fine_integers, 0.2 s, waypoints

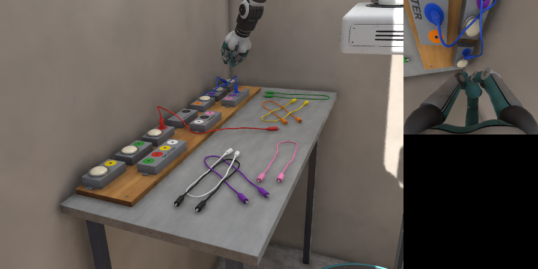R 641 -366 144, 46 -29 -84, 63 -56 54, 22, tips 0 21 115, -4 5 131, 8 11 147, 15 -17 87, -13 -5 147. Base. Camera 78 1074 473, 41 -83 -38, -91 -42 -5
64124,-36570,14377,23834,10993,4206,2200,0,2052,11539,-428,463,13148,829,1116,14693,1515,-1674,8689,-1306,-466,14680,0,0,0

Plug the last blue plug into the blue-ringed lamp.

64115,-36985,14185,22285,13043,3855,2325,0,2338,11182,-1312,440,12235,842,1119,14691,1229,-1661,9298,-1338,-469,14695,1,2,0
